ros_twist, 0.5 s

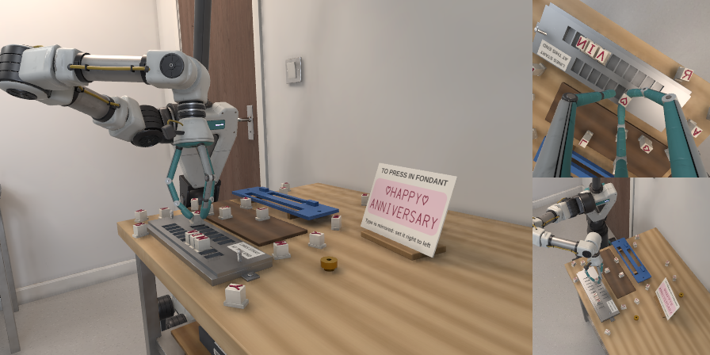R 565 -222 51, 15 -6 -99, -99 -6 -15, 26, tips 0 -19 199, 17 10 200, -16 10 199. Camera 1302 -501 268, -84 52 -19, 53 85 -4

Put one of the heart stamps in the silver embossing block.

twist: {linear: {x: 0.003, y: 0.008, z: -0.010}, angular: {x: 0.08, y: -0.13, z: 0.00}}
gripper: {position: 0.022}
thumb: {thumb_x: 0.000, thumb_y: 0.000, thumb_z: 0.000}
index: {index_x: -0.002, index_y: 0.000, index_z: 0.000}
middle: {middle_x: 0.000, middle_y: 0.000, middle_z: 0.000}
